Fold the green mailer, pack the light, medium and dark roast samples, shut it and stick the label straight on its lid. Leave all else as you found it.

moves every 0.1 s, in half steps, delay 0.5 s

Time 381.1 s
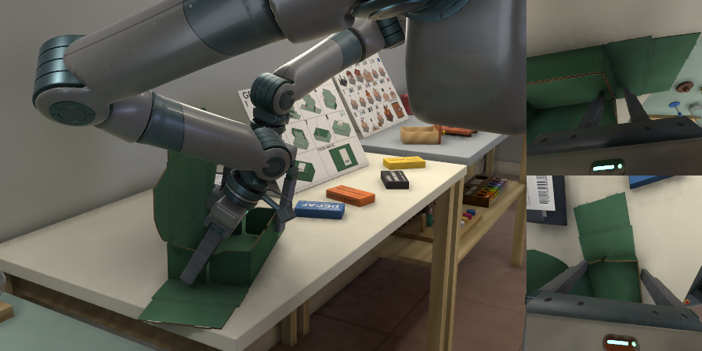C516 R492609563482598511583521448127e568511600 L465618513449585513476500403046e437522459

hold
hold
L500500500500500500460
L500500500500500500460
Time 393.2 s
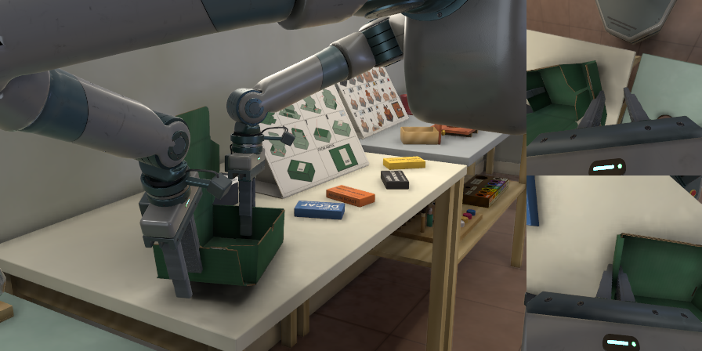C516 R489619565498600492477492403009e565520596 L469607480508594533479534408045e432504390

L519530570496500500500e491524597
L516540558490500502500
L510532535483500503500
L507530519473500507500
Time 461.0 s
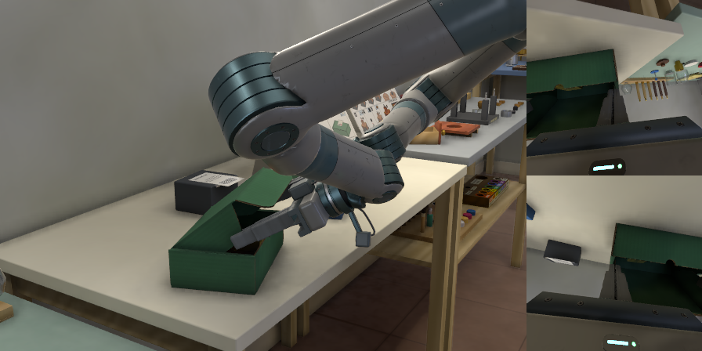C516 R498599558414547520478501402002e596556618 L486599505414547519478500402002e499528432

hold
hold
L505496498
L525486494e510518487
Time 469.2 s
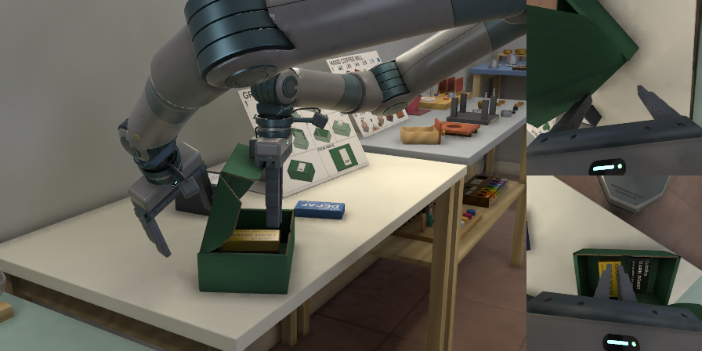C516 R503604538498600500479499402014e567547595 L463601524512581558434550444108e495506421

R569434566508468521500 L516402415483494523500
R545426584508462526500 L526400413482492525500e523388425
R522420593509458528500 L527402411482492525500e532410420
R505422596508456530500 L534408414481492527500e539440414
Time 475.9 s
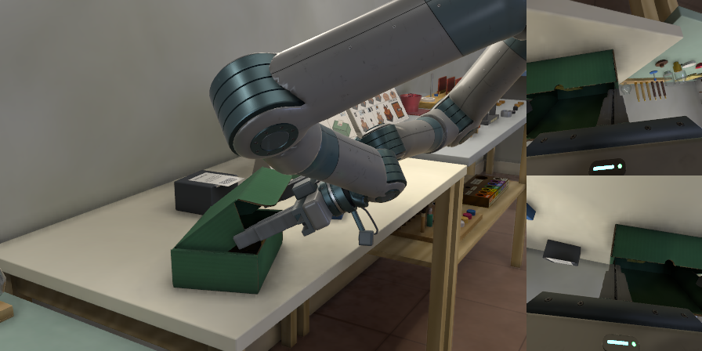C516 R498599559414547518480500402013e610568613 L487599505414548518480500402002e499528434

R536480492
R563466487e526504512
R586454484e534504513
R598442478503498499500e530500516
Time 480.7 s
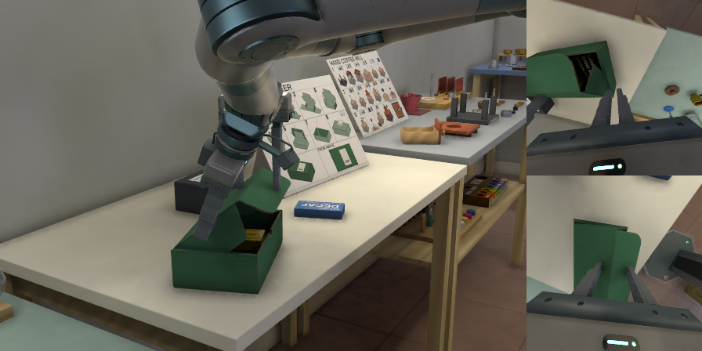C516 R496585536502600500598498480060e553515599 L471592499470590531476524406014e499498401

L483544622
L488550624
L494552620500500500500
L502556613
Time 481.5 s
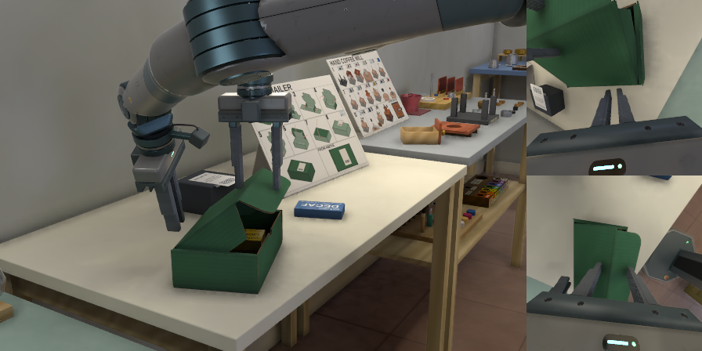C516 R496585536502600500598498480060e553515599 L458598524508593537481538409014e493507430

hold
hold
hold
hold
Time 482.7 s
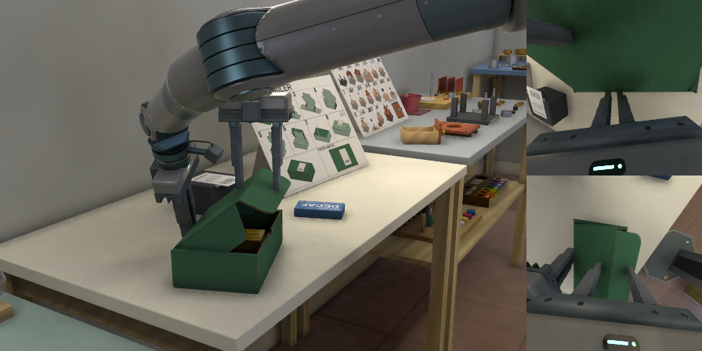C516 R496585536502600499598498479060e553515599 L462610544508593537481537409014e495515449

R499522502508500541500
R492526503507500538500
R485528504505500528500
R480530504503500519500
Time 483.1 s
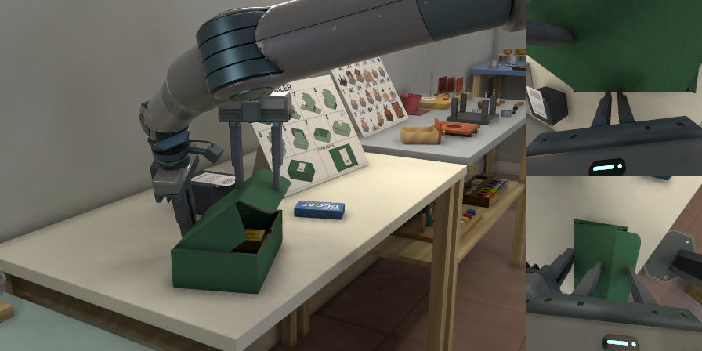C516 R496585536502600500598498479060e553515599 L462609543508593537481538409014e495514449

R478526505502500510500
R480524504
R485516504
hold
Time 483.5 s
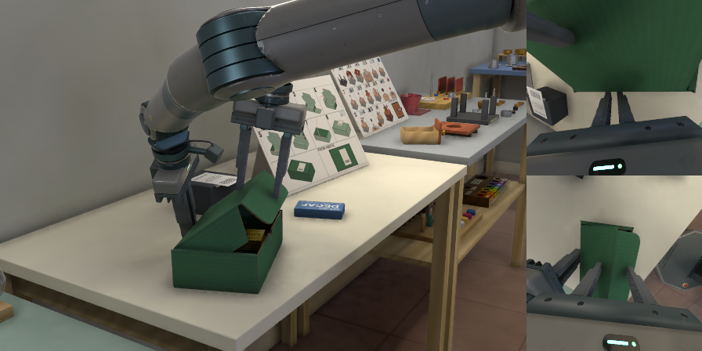C516 R496587537484599503597516480060e556517604 L462609543508593537481537409014e495514449

hold
hold
hold
R504510502501500507500
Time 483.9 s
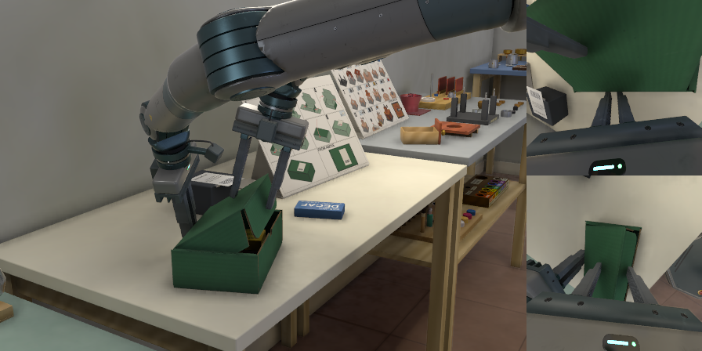C516 R492592537474597505594526480061e557520604 L462609543508593537481537409014e495514449

R507518499502500514500
R512524499503500517500
R512522499503500517500e511516505
R510520498503500512500
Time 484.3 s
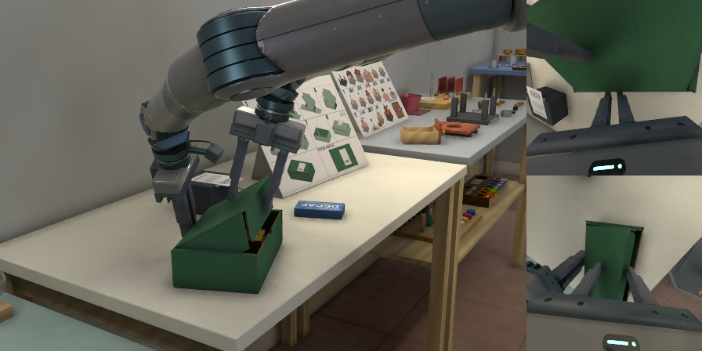C516 R491593537474597505594526480061e557521603 L462609543508593537481537409014e495514449

R509516500
R512516499501500498500
R514516498498500486500
R516520498494500469500
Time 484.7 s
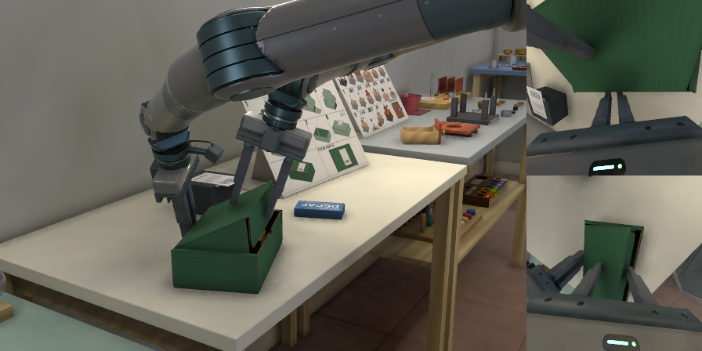C516 R492596537468595506592533481060e559523604 L462609543508593537481537409014e495514449

R516518498490500454500
R512518499489500447500
R510518498489500447500
R507518499491500456500 L502498501
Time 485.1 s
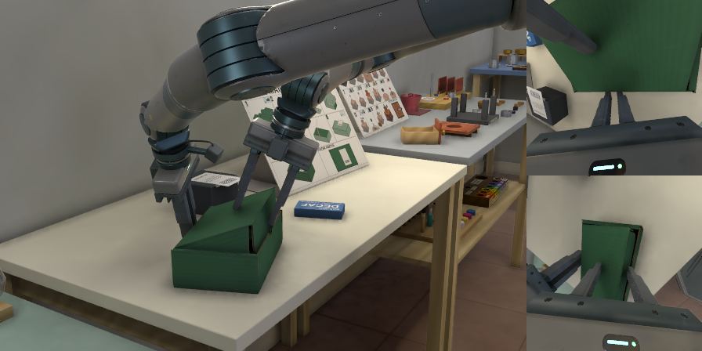C516 R493599537464593507591536481061e560525605 L462609543508593537481537409014e495514449

R505516498492500468500
hold
hold
R505508498499500497500
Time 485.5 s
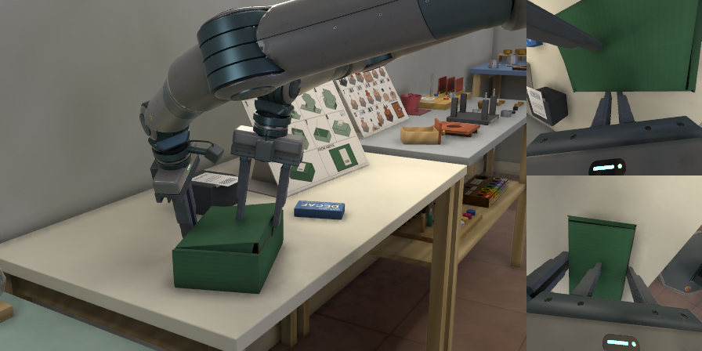C516 R495602537490599502597511480060e557524601 L462609543508593537481537409014e495514449

hold
hold
hold
R505478498 L497470501
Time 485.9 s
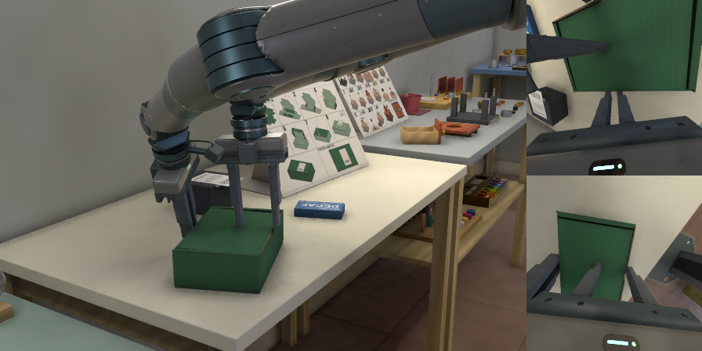C516 R496604537507600499598493480060e554524594 L462609543508593537481537409014e495514449

R504448502501502498500 L493440501
R501416518505504509500 L489406500499508502500
R496404542511506525500 L494394493498518505500
R493428574520508544500 L509418484493538510500
R490460596527512558500e543472590 L525456474491556516500e495468502
R486486608529514568500e553490587 L533488465488568517500
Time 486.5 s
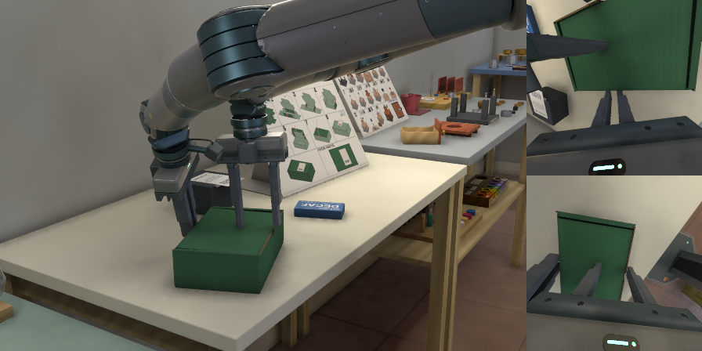C516 R496604537507600499598493480060e554524594 L462609543508593537481537409014e495514449

R485492612530514570500 L535498461487574518500
R486492610532514571500 L536502459487576518500
R487490611532514571500 L536502459487576518500
R489488611531514573500 L537502457487574518500e498486499
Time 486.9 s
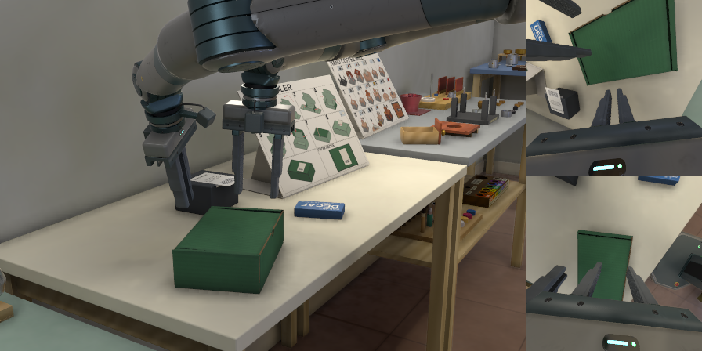C516 R495590542495600504597506477060e555516603 L460593542509593535472536411014e493505446

R492486610531514573500 L536502459487574518500e498482499
R492482610531514573500 L533502460487574518500e498482499
R495480609533516574500 L533502460487574518500e497484501
R497480608533516572500 L531502459487574518500
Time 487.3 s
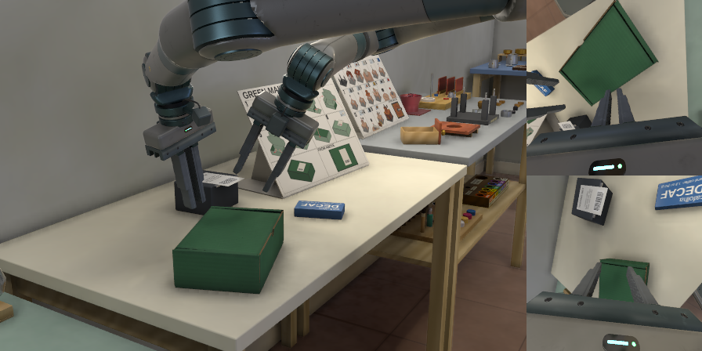C516 R492588564453584526581553474060e565516617 L466592535511597522430523433014e492502445

R500480603532514571500 L531502461487572518500
R504480589529512563500e530550496 L526500466489564515500
R505482572524508553500e519538491 L523500473490552513500
R504486544516506533500 L515498482494534508500
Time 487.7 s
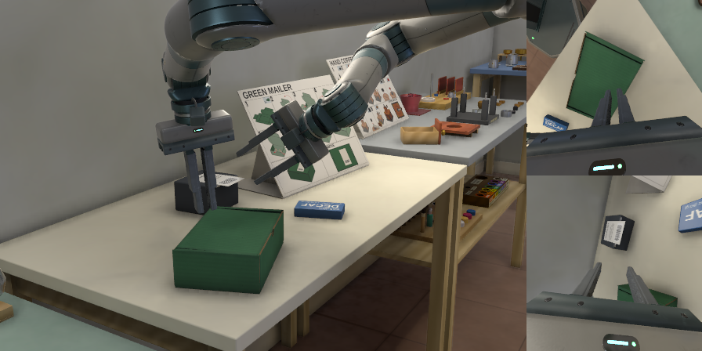C516 R490586583427552544549585481060e575524625 L472593529507599511405510469014e492499444

L509498491
hold
hold
hold
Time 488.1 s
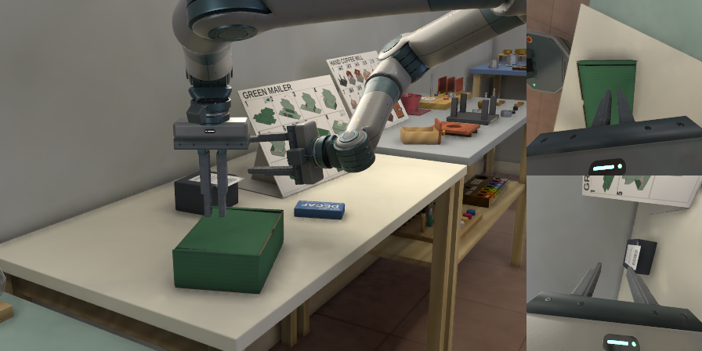C516 R490584601418511557510599495060e583534626 L477593522499600503400499510014e491495442

R502522501500500500466
R501550503
R499582502
R494596504e496554454
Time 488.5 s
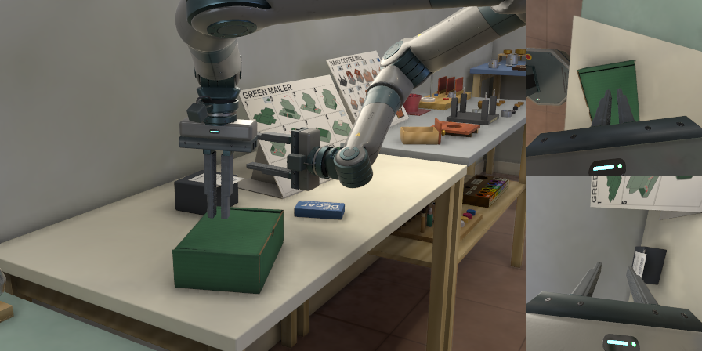C516 R490583605419500558500600500060e584537625 L478593521497600501402497520014e491494441

R477590516e490544454
R460568530e483528460
R450538539e480512471
R453518536
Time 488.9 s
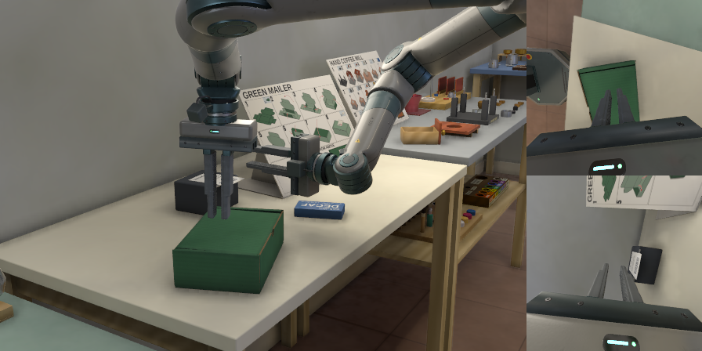C516 R490588605419500558500600500026e585539624 L478593521497600501402497520014e491494441

R470502524
R486498511
hold
hold
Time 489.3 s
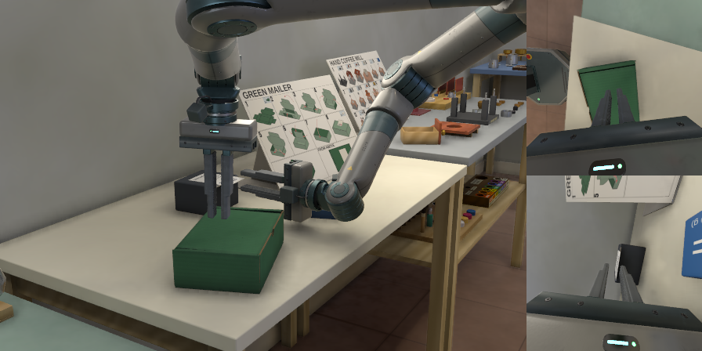C516 R485602609419499558499600501026e584547617 L478593521497600501402497520014e491494441

hold
hold
hold
R502496496
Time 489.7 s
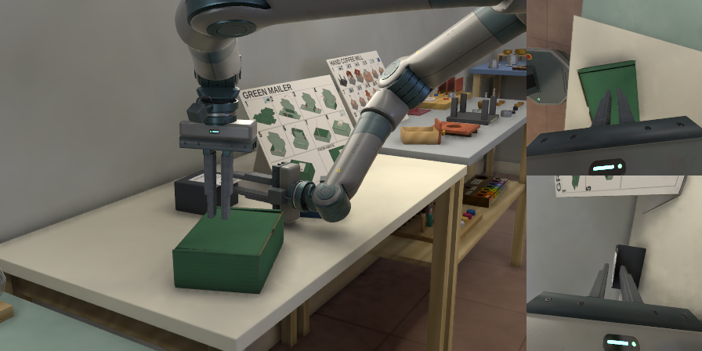C516 R480604612419499558499600500026e582547615 L478593521497600501402497520014e491494441

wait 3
R498498504
R496500505
R496500505
R497498501
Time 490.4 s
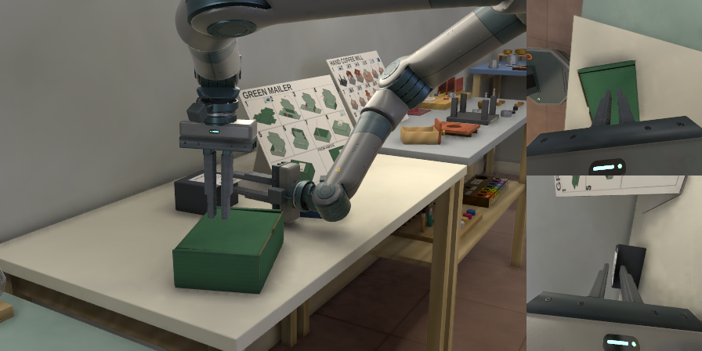C516 R480603612419500558500600500026e582546615 L478593521497600501402497520014e491494441

R500498500
hold
hold
R503498499500502500474
hold
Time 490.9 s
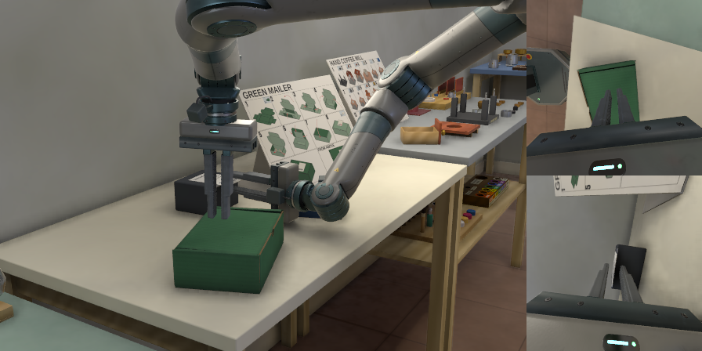C516 R479604613419500558500600500026e581547615 L478593521497600501402497520014e491494441

hold
R503498499500500500500
R500490500 L502498501
R499472502 L504498502498500499500
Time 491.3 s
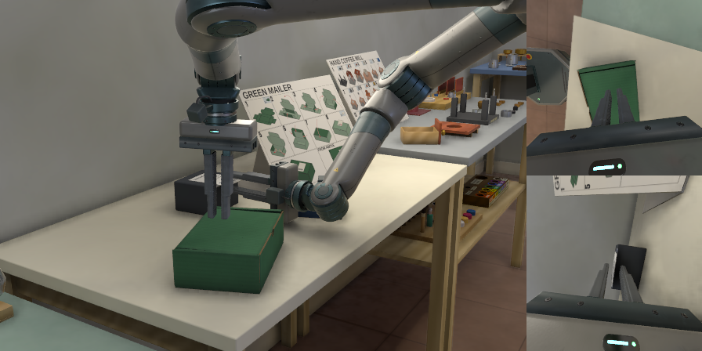C516 R478604613419500558500600500024e581547615 L478593521497600501402497520014e491494441

R497442503 L505498502
R491412505e493448536
R495400487500498500500e490442537
R500408452501494498500e487450525
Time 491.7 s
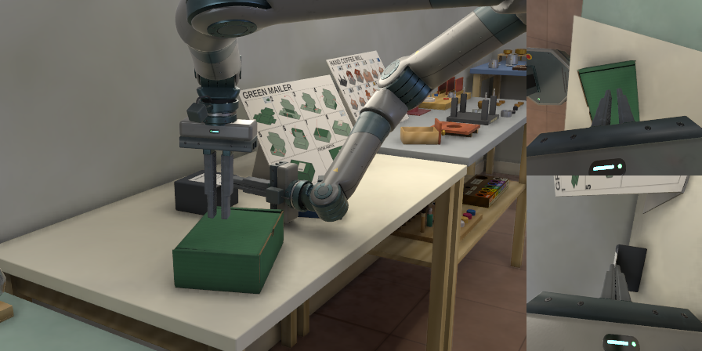C516 R478603613419500559500600500000e581547614 L478593521497600501402497520014e491494441

R510438415499490497500e485474504
R517470385499486497500e480498482
R522494369498484495500e476514465
R525508362498484495500e476524456
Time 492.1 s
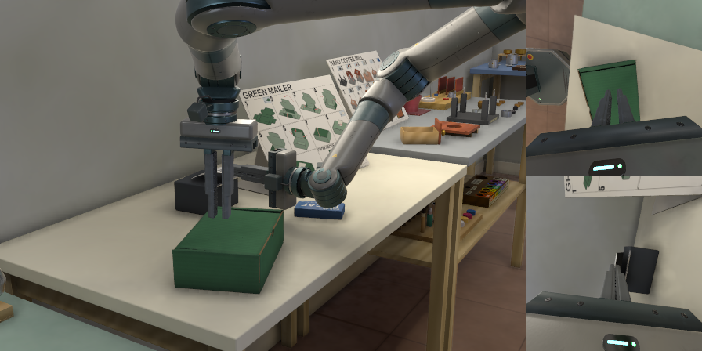C516 R477594614419500559500600500000e581542618 L478593521497600500402497520014e491494442

R528510361498484495500e475528449
R528512359498484495500e473530444
R527512358498484495500e472530441
R527512358498484495500e471530437
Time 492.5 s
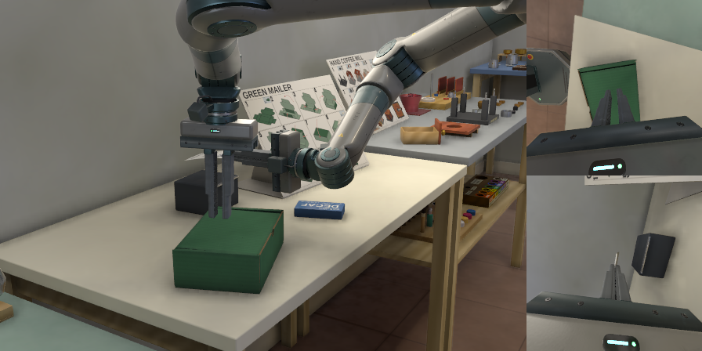C516 R479584599416502554502600499000e579536621 L478593521497600500402497520014e491494442

R527510363498484495500e472528435
R527510363498484495500e474528431
R526510374498486495500e478526433
R521508389498486495500e481522439
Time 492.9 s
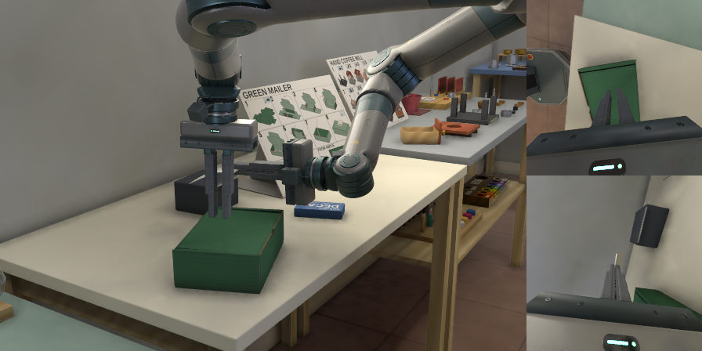C516 R483586575411506545506600498000e575540613 L478593521497600500402497520014e491494442

R516504420499490497500e487514457
R512502455
R506500483
hold
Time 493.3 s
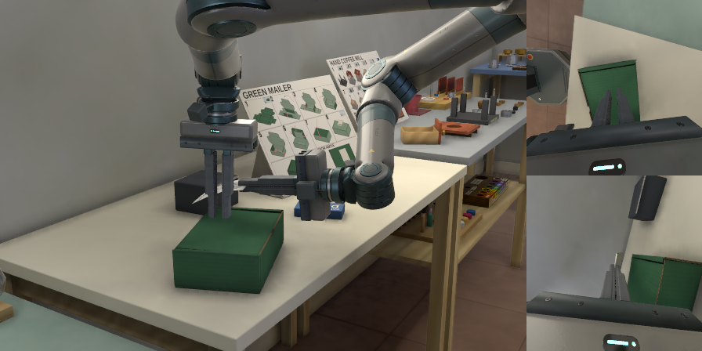C516 R487589551408510537510600498000e570545602 L478593521497600500402497520014e491494442

hold
hold
hold
hold
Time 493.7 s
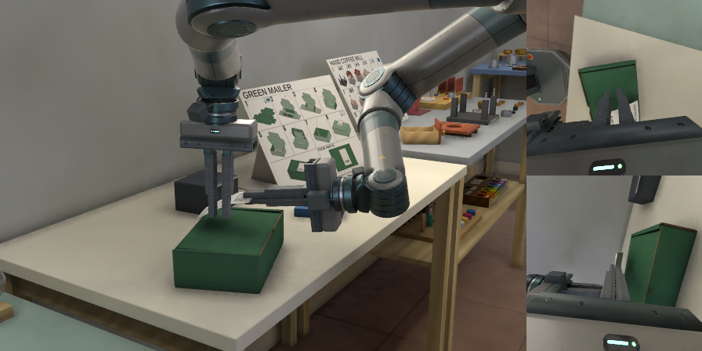C516 R490590538406512532512599498000e567548593 L478593521497600501402497520014e491494442

R503498503
hold
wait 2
R510510498
R517524497500498500500 L503498503
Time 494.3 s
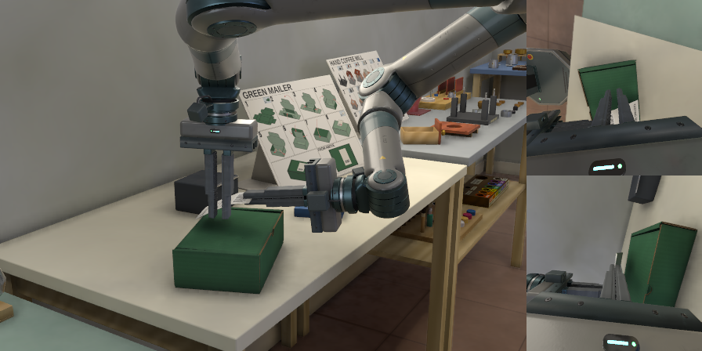C516 R490590538406512532511599498000e567549593 L478593521497600501402497520014e491494442

R524536495 L508500526499498502500
R523540497 L515500550
R521542498 L519506579
R516538498e509518489 L523512594e510518594
R510528498 L520528582e512524585
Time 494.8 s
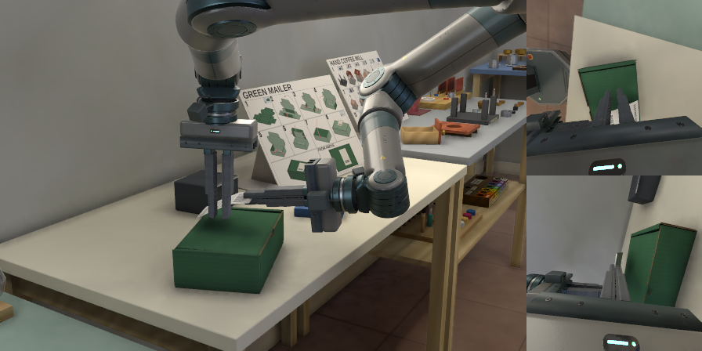C516 R490590538406512532511599498000e568549593 L478593521497600501402497520014e491494442

L514540557
L507534527
R503498499 L504518511
hold
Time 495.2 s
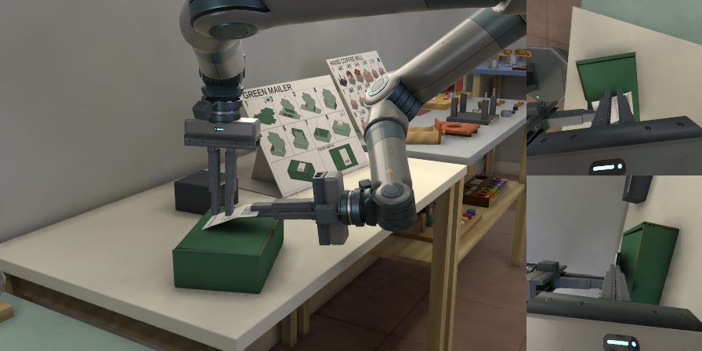C516 R493597537406512531511599498000e570553592 L480594528497600500402497519014e492496449

hold
hold
R502498501500500500510 L503506499
R502498501500500500508 L503512499
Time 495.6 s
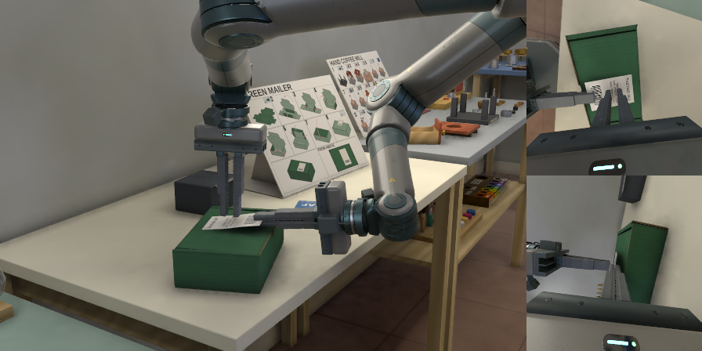C516 R494601537406512531511599498000e571555591 L482600539497600500402497519014e493500461

L503518499
L503518499502500501500
L503518499
R503498499 L503516499
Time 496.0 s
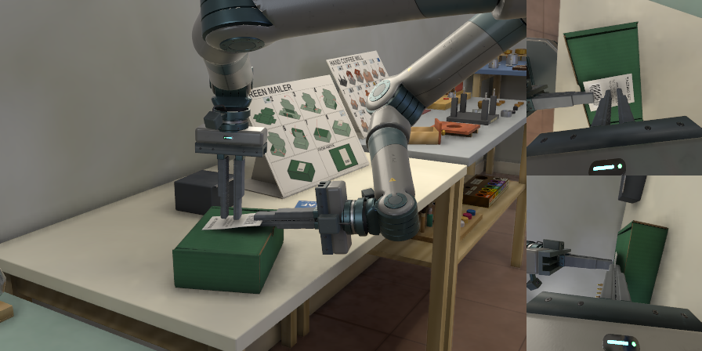C516 R494601537406512531512599498000e571555591 L482600540497600500402497519014e494500461

R515498496500500500500
R525496494e518516504
R536496492e528524506 L500510500
R538498493e530526507
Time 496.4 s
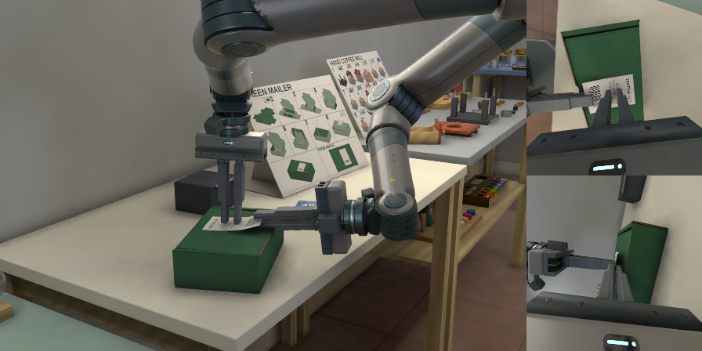C516 R494601537406512531512599498006e571555591 L482603539497600500402497519014e494502461

R526504496e523520504
R512510499
hold
hold
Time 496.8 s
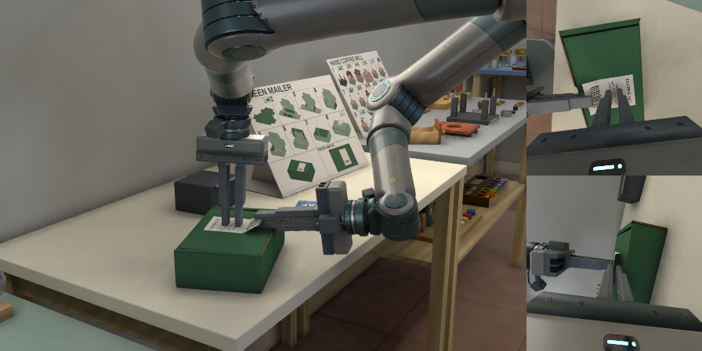C516 R495601537406512531512599498006e572555591 L483604539497600501402497519014e494503461

hold
R500506500 L503510499500500500540
R500508500 L505510498500500500540
L510512498502500501540
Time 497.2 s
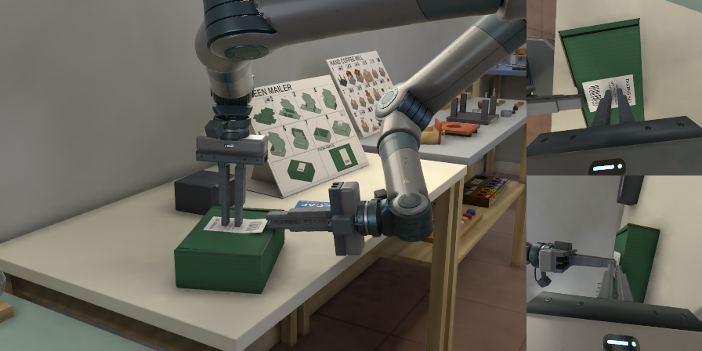C516 R500601536406512531512599498006e576559592 L483604539497600501402497519014e494503462

L520512496501500498540
R500506500 L520512496501500498535
L520514496
hold
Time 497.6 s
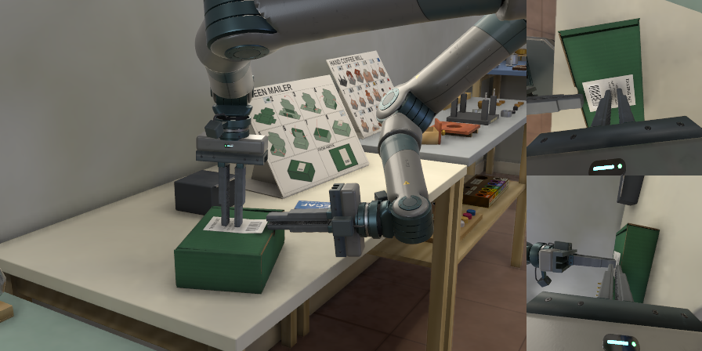C516 R500601536406511531511599498005e576559592 L483604539497600501402497519014e494503462

R497504501 L514512498
R497492501 L514502498
R498476499 L512488499
R505450498e505494518 L510470498
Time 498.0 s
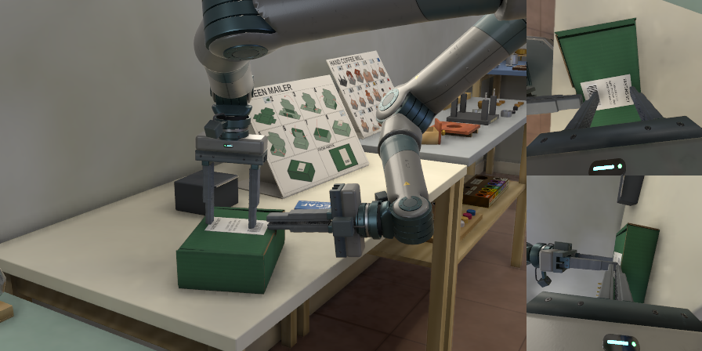C516 R501601536406511531511599498005e576560592 L482604539496600501402496519087e494503461

R512432497e510496522 L503452499
R516444498 L503458499
R512468499 L503476499
R504488500
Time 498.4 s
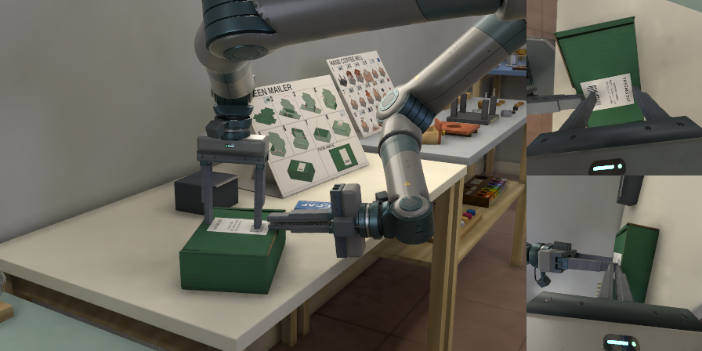C516 R501601536406511531511599498005e576560592 L483604539497600501402497519087e494503461

hold
hold
hold
R503498499
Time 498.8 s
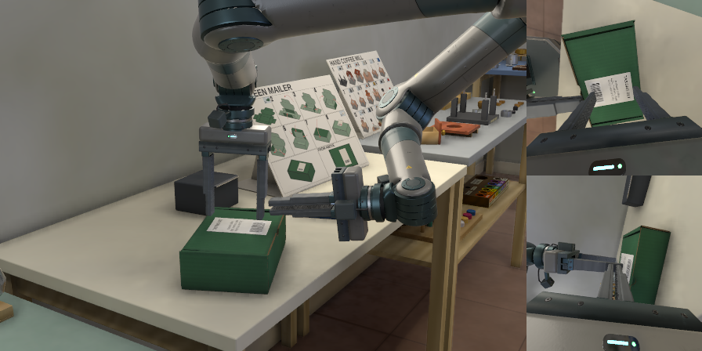C516 R502593536406512531512599498006e577559595 L484599539497600501402497519088e493499459

hold
R502500496
hold
hold
